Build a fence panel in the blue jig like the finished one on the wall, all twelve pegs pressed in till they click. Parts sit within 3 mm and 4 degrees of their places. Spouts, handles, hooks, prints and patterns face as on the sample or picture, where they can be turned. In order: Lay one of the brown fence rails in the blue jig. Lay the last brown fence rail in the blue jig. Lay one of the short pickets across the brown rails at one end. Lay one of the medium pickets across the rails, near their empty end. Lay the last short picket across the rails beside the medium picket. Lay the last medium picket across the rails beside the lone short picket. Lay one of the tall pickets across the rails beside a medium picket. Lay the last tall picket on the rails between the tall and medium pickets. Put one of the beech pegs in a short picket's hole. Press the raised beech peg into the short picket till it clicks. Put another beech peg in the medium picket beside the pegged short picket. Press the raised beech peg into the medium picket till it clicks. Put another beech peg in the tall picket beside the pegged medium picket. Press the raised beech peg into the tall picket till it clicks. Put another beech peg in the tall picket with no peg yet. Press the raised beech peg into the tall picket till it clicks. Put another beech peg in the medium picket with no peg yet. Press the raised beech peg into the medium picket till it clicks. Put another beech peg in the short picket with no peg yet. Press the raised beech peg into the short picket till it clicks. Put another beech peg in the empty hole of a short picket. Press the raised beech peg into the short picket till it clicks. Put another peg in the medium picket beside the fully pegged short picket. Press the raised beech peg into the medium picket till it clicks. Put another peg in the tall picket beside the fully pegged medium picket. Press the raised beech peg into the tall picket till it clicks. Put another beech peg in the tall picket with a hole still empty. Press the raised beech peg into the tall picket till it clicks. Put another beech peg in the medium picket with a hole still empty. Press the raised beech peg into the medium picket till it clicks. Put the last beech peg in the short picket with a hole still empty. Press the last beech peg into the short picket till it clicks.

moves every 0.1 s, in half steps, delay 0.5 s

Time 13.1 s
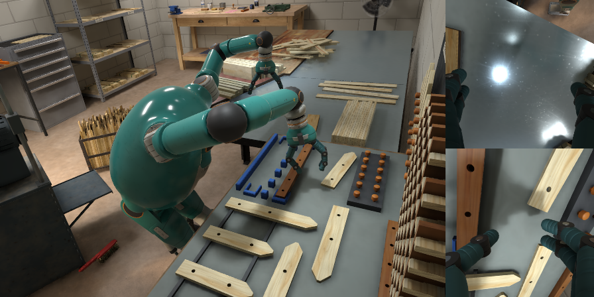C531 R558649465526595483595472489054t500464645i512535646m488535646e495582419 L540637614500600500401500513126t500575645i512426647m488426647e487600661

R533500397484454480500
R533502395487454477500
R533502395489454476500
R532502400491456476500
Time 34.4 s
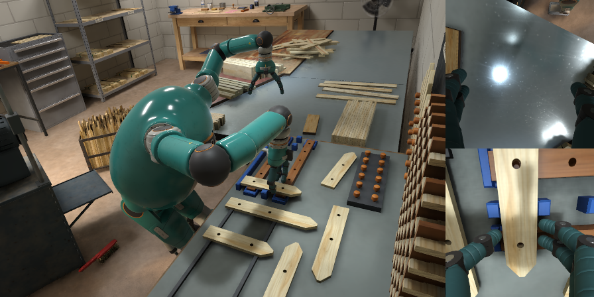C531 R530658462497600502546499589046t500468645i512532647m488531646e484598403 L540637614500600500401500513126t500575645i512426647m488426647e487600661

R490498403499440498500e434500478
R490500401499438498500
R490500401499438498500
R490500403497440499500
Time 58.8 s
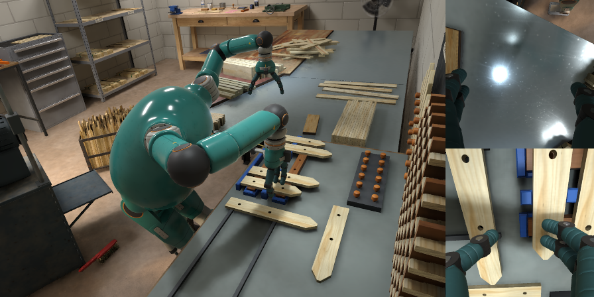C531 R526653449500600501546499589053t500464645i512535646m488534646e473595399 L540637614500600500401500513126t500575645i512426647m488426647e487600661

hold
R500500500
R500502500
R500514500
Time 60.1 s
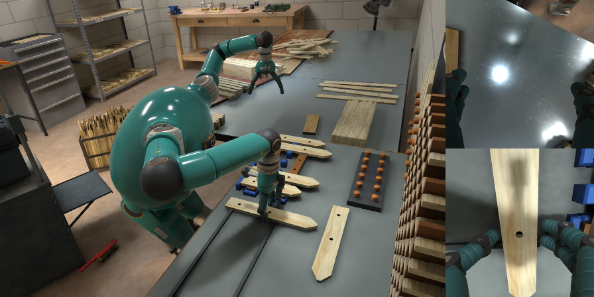C531 R520663436501600500546500589050t500466645i512534646m488533646e459599394 L540637614500600500401500513126t500575645i512426647m488426647e487600661

R500498500t500510497i500494498m500493498
R500486500i500494499
R502470506t500509498i500492499m500491499
R515460528t500509498
R532458554
R544470575501500502500m500492498e582482529
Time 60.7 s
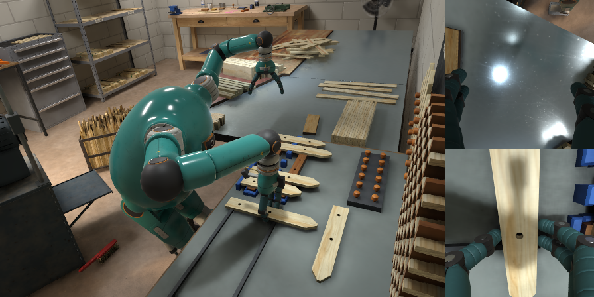C531 R520664436501600500546500589043t500469645i512530646m488529647e459599394 L540637614500600500401500513126t500575645i512426647m488426647e487600661

R550484590
R553494598
R552500596
R553500593e590492562
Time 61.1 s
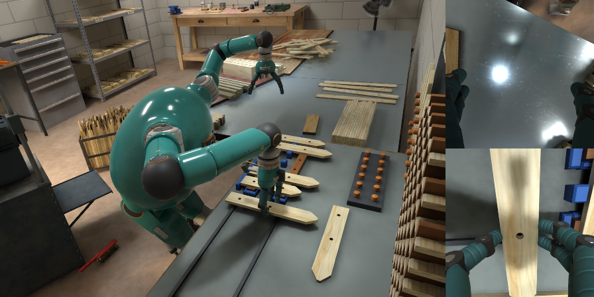C531 R521658439501600500546499589041t500470645i512529646m488529647e461598394 L540637614500600500401500513126t500575645i512426647m488426647e487600661

R554500595e583492566
R551502594e576496569
R547504589e568500570
R536506565e549504554
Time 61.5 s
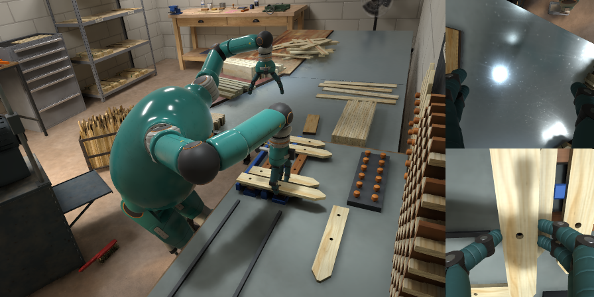C531 R532654458500600500546500589041t500470645i512529647m488529647e481595402 L540637614500600500401500513126t500575645i512426647m488426647e487600661

R522508541e527504532
R511506517
hold
hold
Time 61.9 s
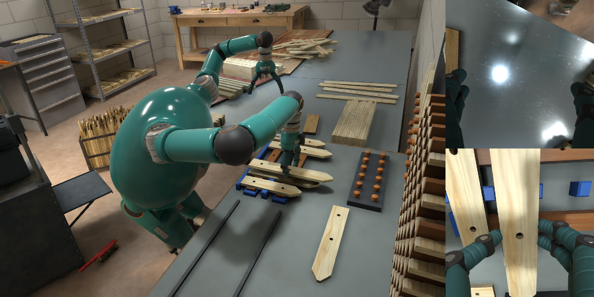C531 R543654478500600500546500589041t500470645i512529647m488529647e500594417 L540637614500600500401500513126t500575645i512426647m488426647e487600661

hold
R497508499
R497518499
R499522498
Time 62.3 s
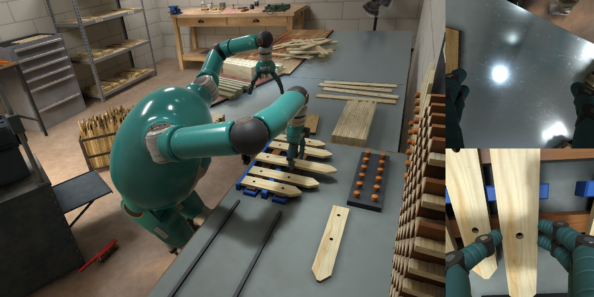C531 R549655488500600500546500589041t500470645i512529647m488529647e508594426 L540637614500600500401500513126t500575645i512426647m488426647e487600661

R500518500
R500510500
hold
hold
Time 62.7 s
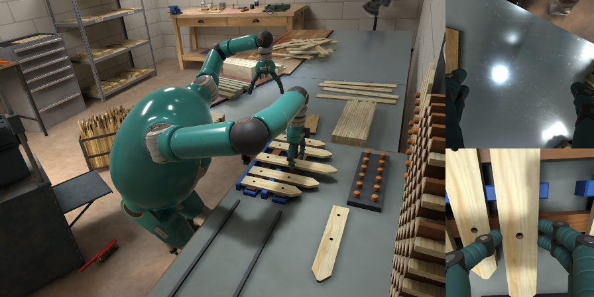C531 R549656488500600500546499589041t500470645i512529647m488529647e508595425 L540637614500600500401500513126t500575645i512426647m488426647e487600661

Rt500505499i500496499m500496499
R500498500t500499500i500499500m500499500
Rt500498500i500502500m500501500
R500496500t500498500i500503500m500503500
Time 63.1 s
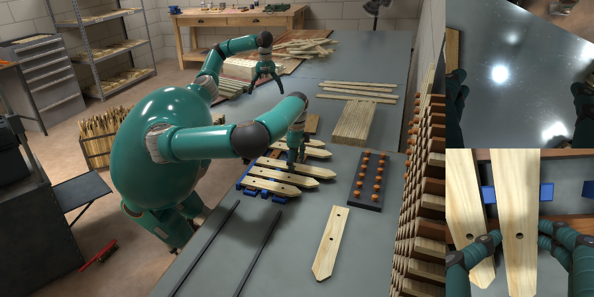C531 R549660488500600500546499589041t500470645i512529647m488529646e508597425 L540637614500600500401500513126t500575645i512426647m488426647e487600661

R498486501i500502500
R500474500
R500460500i500501500
R500452500t500497500i500504500m500503500
R500458500t500496500m500503500
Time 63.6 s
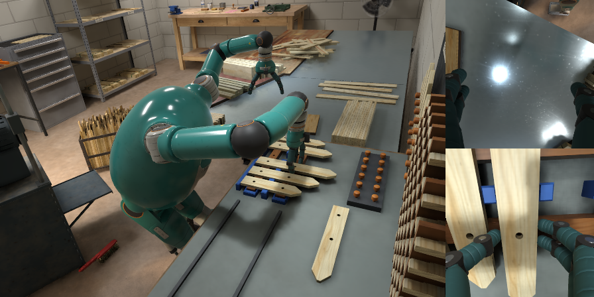C531 R549660488500600500546499589045t500468645i512530647m488530647e508597425 L540637614500600500401500513126t500575645i512426647m488426647e487600661

R500472500e497480508
R500484500i500501500
hold
hold
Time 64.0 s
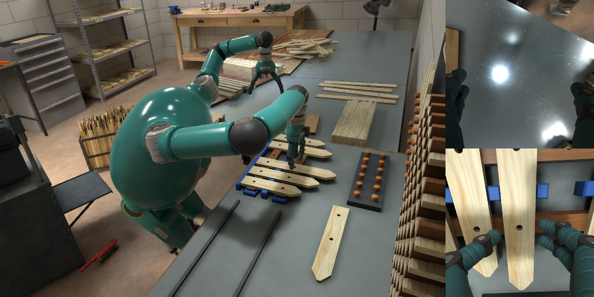C531 R549653488500600500546499589047t500468645i512532647m488532647e508594425 L540637614500600500401500513126t500575645i512426647m488426647e487600661

hold
B500499496
B499498483
B499496465
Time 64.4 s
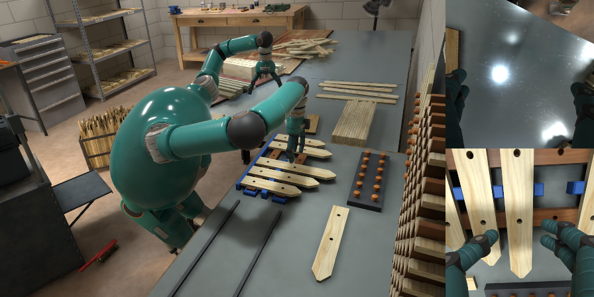C531 R549647488500600500546499589053t500464645i512535647m488534647e506591426 L540637614500600500401500513126t500575645i512426647m488426647e487600661

B499494449
B498492440
B498492438
B498493441
B498494450
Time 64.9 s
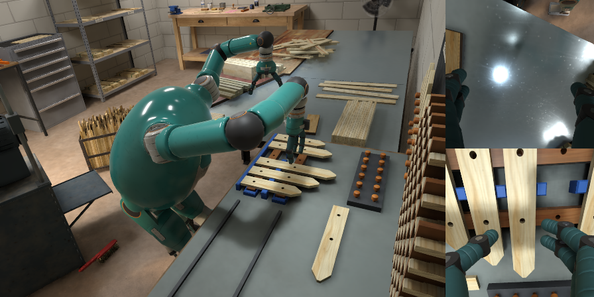C531 R548648486500600500548500588053t500464645i512535647m488534647e504591424 L542637611500600500401500515126t500575645i512426647m488426647e490600660

B499496464
B500498482
hold
hold
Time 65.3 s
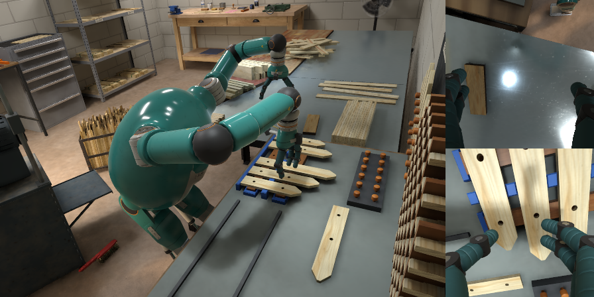C531 R536648464500600500562499578054t500464645i512535647m488534647e483591411 L552637589500600500405500532126t500575645i512426647m488426647e509600646

hold
hold
hold
R509502486500504500500
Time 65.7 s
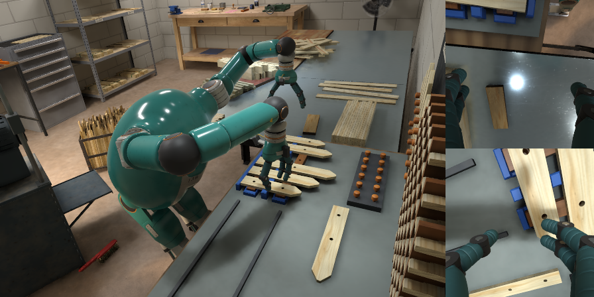C531 R527648451501600501571499571054t500464645i512535647m488534647e468591405 L557637574500600500410500543126t500575645i512426647m488426647e521600635

R521502471500512500500
R534504450500532500500
R544506436500550500500
R548506430500560500500
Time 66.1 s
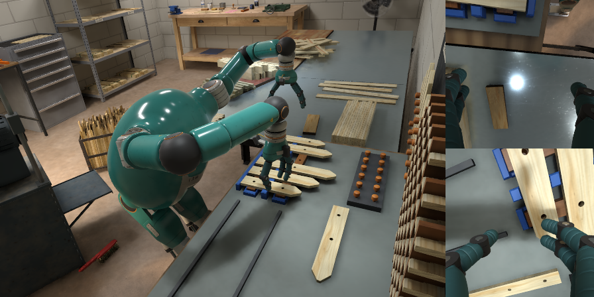C531 R527648452500600500571499571054t500464645i512535647m488534647e468591405 L557637574500600500409500542126t500575645i512426647m488426647e520600635

R549506427500564500500e512500508
R551506427497564499500e518502512
R552504429497564499500e521506515
R550510429500564500500
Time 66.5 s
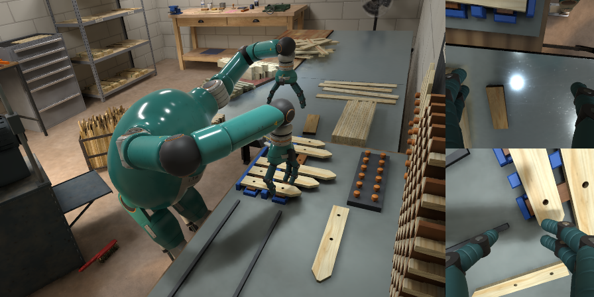C531 R532648446501600500579499562054t500464645i512535647m488534647e469592405 L557637574500600500409500542126t500575645i512426647m488426647e520600635

R550512429499564498500
R549522432499562498500
R545528438499556498500
R530536456497538499500
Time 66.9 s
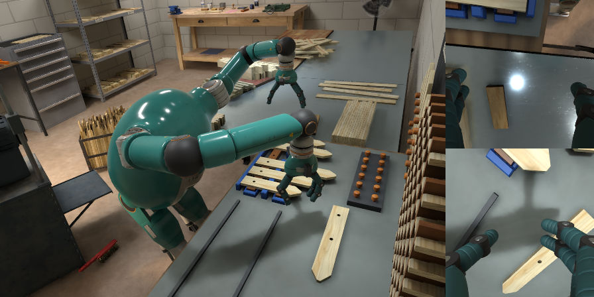C531 R543649430501600500598499519054t500464645i512535647m488534647e471593406 L557637574500600500409500542126t500575645i512426647m488426647e520600635

R515532477497518499500
R505520492
R501506497500502500500
R500500500
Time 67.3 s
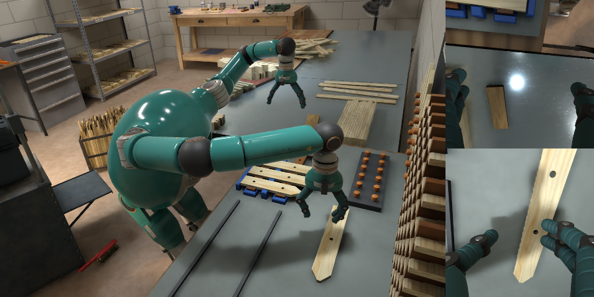C531 R553652415501600501596500471054t500464645i512535647m488534647e479598411 L557637574500600500409500542126t500575645i512426647m488426647e520600635

hold
R500502500
R501514502
R501528502499500498500
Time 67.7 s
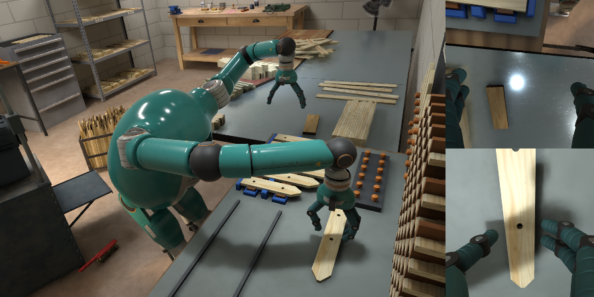C531 R558658408501600500589499454054t500464645i512535647m488534647e483603413 L557637574500600500409500542126t500575645i512426647m488426647e520600635

R501534502
R500528500t500504500i500496500m500496500
R500518500t500505500i500495500m500495500
Ri500495500m500495500
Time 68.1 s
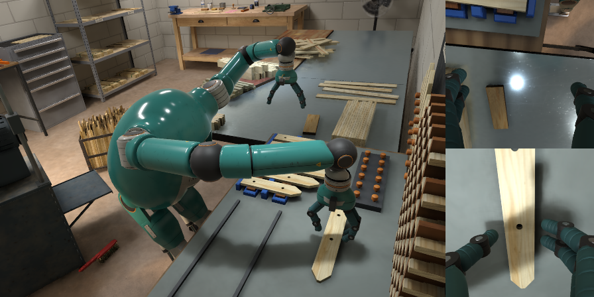C531 R558659408501600500589499454054t500464645i512535647m488534647e483603414 L557637574500600500409500542126t500575645i512426647m488426647e520600635

Rt500505500i500495500m500495500
Ri500496500
Rt500505500
Rt500501500i500499500m500499500
